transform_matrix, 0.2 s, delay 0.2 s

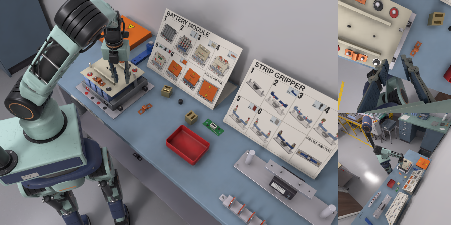R 228 -298 1017, 0 0 -100, -38 -92 0, 35. Base. Camera -651 -237 1914, 58 -17 -80, -30 -96 0
matrix: 0.923 -0.384 -0.002 0.228 -0.384 -0.923 -0.004 -0.298 0.000 0.004 -1.000 1.017; gripper: 0.035
base: 0.000 0.000 0.000

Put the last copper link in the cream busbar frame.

matrix: 0.770 -0.638 -0.004 0.203 -0.638 -0.770 -0.009 -0.329 0.003 0.010 -1.000 1.017
